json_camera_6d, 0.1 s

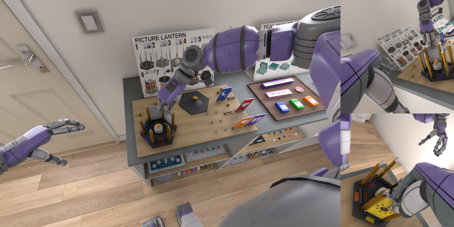R -11 -17 564, -12 53 84, -77 48 -42, 3, tips 15 37 124, 24 53 126, 6 55 125, -10 43 56. L -311 98 429, 38 29 88, -34 93 -16, 96, tips 15 12 123, 21 -106 124, 4 -106 125, -13 -107 122. Base. Head -21 55. Camera 1400, 0 -58 -82
{"right": {"position": [-0.011, -0.017, 0.564], "rotation": [0.626, 0.698, -0.347, -0.770, 0.483, -0.417], "gripper": 0.003, "thumb": [0.015, 0.037, 0.124], "index": [0.024, 0.053, 0.126], "middle": [0.006, 0.055, 0.125], "ring": [-0.010, 0.043, 0.056]}, "left": {"position": [-0.311, 0.098, 0.429], "rotation": [0.858, 0.238, -0.455, -0.341, 0.926, -0.159], "gripper": 0.096, "thumb": [0.015, 0.012, 0.123], "index": [0.021, -0.106, 0.124], "middle": [0.004, -0.106, 0.125], "ring": [-0.013, -0.107, 0.122]}, "base": [0.000, 0.000, 0.000], "head": [-0.359, 0.956]}

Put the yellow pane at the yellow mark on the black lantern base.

{"right": {"position": [-0.011, -0.016, 0.564], "rotation": [0.627, 0.698, -0.347, -0.769, 0.483, -0.418], "gripper": 0.006, "thumb": [0.015, 0.035, 0.124], "index": [0.024, 0.055, 0.126], "middle": [0.006, 0.058, 0.125], "ring": [-0.010, 0.043, 0.056]}, "left": {"position": [-0.311, 0.097, 0.429], "rotation": [0.858, 0.238, -0.455, -0.341, 0.926, -0.159], "gripper": 0.096, "thumb": [0.015, 0.012, 0.123], "index": [0.021, -0.106, 0.124], "middle": [0.004, -0.106, 0.125], "ring": [-0.013, -0.107, 0.122]}, "base": [0.000, 0.000, 0.000], "head": [-0.359, 0.956]}
